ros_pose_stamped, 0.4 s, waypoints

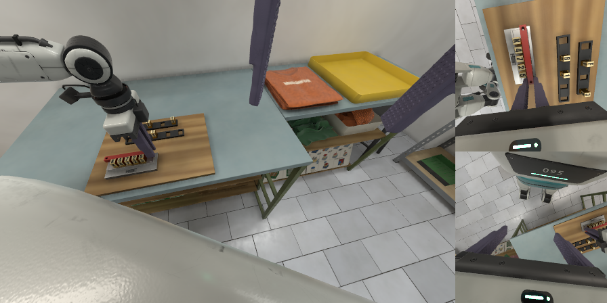R 304 -28 333, 0 0 -100, 0 100 0, 128. L 339 342 57, 0 0 -100, 86 52 1, 14. Base. Camera 141 23 429, 58 19 -80, 31 -95 0
right_pose: {position: {x: 0.3035, y: -0.0282, z: 0.3333}, orientation: {x: 0.000, y: -1.000, z: 0.000, w: 0.000}}
right_gripper: {position: 0.1280}
left_pose: {position: {x: 0.3388, y: 0.3422, z: 0.0566}, orientation: {x: 0.491, y: 0.871, z: 0.003, w: 0.001}}
left_gripper: {position: 0.0144}
base: {forward: 0.0000, left: 0.0000, turn_left: 0.000}

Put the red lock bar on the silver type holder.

right_pose: {position: {x: 0.3035, y: -0.0281, z: 0.3333}, orientation: {x: 0.000, y: -1.000, z: 0.000, w: 0.000}}
left_pose: {position: {x: 0.3388, y: 0.3422, z: 0.0516}, orientation: {x: 0.492, y: 0.871, z: 0.003, w: 0.001}}
left_gripper: {position: 0.0001}
base: {forward: 0.0001, left: 0.0000, turn_left: 0.001}
